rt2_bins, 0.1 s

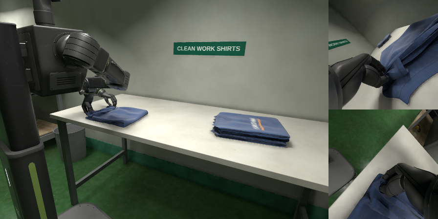R 306 216 33, 7 -43 -90, -15 89 -44, 0, tips 13 36 103, 18 48 105, 3 49 105, -11 44 102, -23 45 91. L 517 269 32, 13 -39 -91, -30 86 -41, 4, tips 14 -33 103, 17 -51 105, 3 -50 104, -11 -46 102, -24 -47 92. Base. Camera -257 -819 408, 75 59 -30, 62 -79 1

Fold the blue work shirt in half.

0 128 130 128 134 130 128 255 128 121 130 128 132 129 128 131 128 128 131 128 128 131 128 127 130 128 135 131 128 250 127 135 130 128 123 129 128 125 129 128 125 128 128 125 128 128 128 128
